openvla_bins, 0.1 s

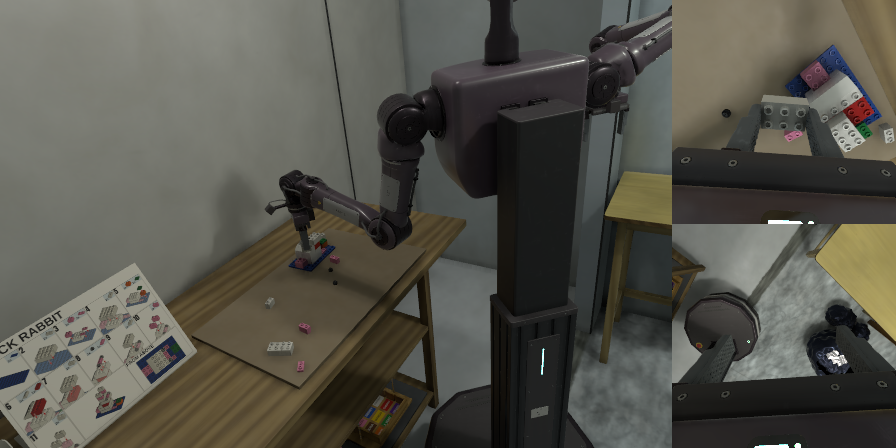R 844 -286 1497, 15 88 46, 98 -20 6, 110. L -99 59 1528, 15 88 45, -21 -42 88, 46. Base. Camera 864, -15 -88 -46

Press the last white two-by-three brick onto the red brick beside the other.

128 128 128 128 128 128 255 126 119 141 132 151 141 82 128 128 128
